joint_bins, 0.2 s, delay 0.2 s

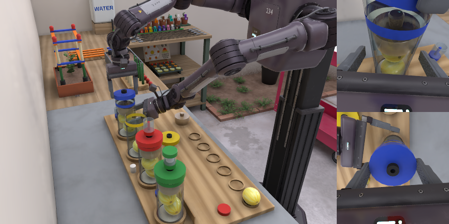R joints 102 5 -127 46 -67 37 -141, 647 -113 214, -1 9 -100, 99 11 0, 85. L joints 79 -3 -133 70 -3 -55 -48, 635 -106 107, 90 -23 -38, -25 -97 0, 104. Torso joints 804. Base. Camera 766 952 727, -24 -84 -49, -96 27 -1

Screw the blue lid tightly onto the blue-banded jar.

126 122 124 123 126 129 128 170 124 129 132 125 132 129 120 155 129 128 128 128
